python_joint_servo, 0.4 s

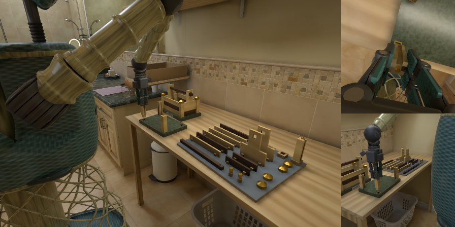R joints 127 -3 68 115 -61 -57 81, 444 246 142, 0 0 -100, 35 -94 0, 23. Torso joints 575. Base. Camera 283 -859 491, 27 89 -36, 95 -30 -3
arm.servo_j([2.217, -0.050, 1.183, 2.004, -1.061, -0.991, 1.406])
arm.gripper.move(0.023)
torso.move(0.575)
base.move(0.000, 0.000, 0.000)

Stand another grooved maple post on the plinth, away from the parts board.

arm.servo_j([2.212, -0.062, 1.170, 2.004, -1.071, -0.971, 1.415])
arm.gripper.move(0.000)
